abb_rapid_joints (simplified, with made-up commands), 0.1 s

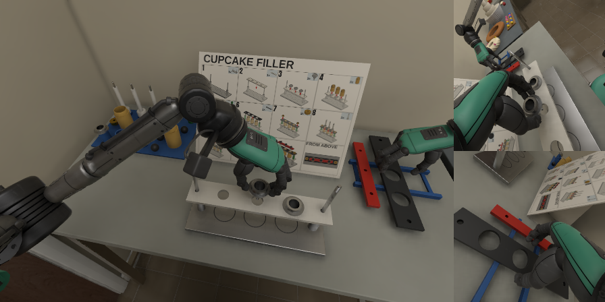R joints 77 48 -82 45 123 -81 -99, 549 -357 849, -1 0 -100, 2 100 0, 64, tips 15 7 125, 24 86 126, 6 86 125, -10 40 66, -22 39 59. L joints 44 33 -45 122 71 -83 -20, 366 3 947, 1 -1 -100, -7 100 -1, 37, tips 15 -21 124, 24 -73 125, 6 -73 126, -10 -42 56, -22 -42 51. Torso joints 268. Base. Head 11 43. Camera 124 15 1320, 65 14 -75, 19 -98 -2
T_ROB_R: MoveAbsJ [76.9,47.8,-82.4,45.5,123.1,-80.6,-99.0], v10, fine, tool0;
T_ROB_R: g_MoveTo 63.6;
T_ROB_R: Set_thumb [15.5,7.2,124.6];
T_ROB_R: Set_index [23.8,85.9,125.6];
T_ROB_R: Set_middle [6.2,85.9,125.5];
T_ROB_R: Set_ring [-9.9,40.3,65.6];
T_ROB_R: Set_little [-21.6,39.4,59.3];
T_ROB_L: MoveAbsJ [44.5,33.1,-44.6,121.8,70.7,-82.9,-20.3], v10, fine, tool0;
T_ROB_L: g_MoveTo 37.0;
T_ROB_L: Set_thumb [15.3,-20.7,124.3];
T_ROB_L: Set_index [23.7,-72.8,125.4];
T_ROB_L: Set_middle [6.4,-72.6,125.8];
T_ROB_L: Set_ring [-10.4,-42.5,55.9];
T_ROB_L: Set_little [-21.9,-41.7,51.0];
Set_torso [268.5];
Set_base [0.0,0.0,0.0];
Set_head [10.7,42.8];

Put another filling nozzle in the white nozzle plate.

T_ROB_R: MoveAbsJ [76.9,47.7,-82.4,45.4,123.1,-80.7,-99.0], v10, fine, tool0;
T_ROB_R: g_MoveTo 63.7;
T_ROB_R: Set_thumb [15.5,7.3,124.6];
T_ROB_R: Set_index [23.8,86.0,125.6];
T_ROB_R: Set_middle [6.2,86.0,125.5];
T_ROB_R: Set_ring [-10.0,40.0,65.9];
T_ROB_R: Set_little [-21.5,38.8,59.2];
T_ROB_L: MoveAbsJ [43.9,33.3,-44.5,121.7,70.7,-82.1,-21.0], v30, fine, tool0;
T_ROB_L: g_MoveTo 22.2;
T_ROB_L: Set_thumb [16.3,-37.6,121.0];
T_ROB_L: Set_index [22.7,-65.2,124.1];
T_ROB_L: Set_middle [6.2,-63.0,123.3];
T_ROB_L: Set_ring [-10.7,-42.7,55.6];
T_ROB_L: Set_little [-21.2,-40.9,51.6];
Set_base [0.1,0.1,0.0];
